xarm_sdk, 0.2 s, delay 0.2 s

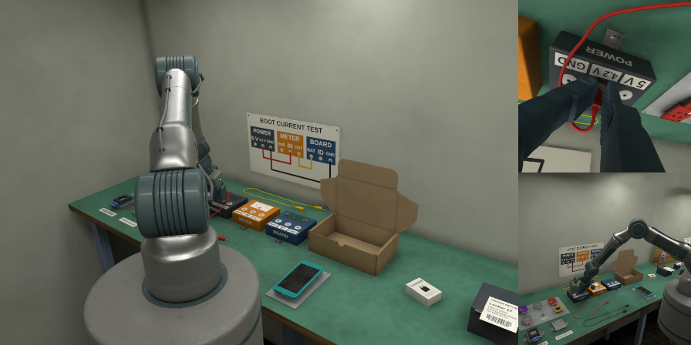R 568 465 923, 41 10 -91, -8 99 8, 10. Base. Camera -385 -577 1606, 70 60 -39, 64 -77 -6
arm.set_servo_cartesian([568.0, 465.0, 923.1, 175.2, 24.5, -177.7])
arm.set_gripper_position(95)
base.move(0.0, 0.0, 0.0)

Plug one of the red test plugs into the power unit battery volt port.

arm.set_servo_cartesian([566.1, 464.7, 916.7, 175.3, 14.8, -176.7])
arm.set_gripper_position(0)
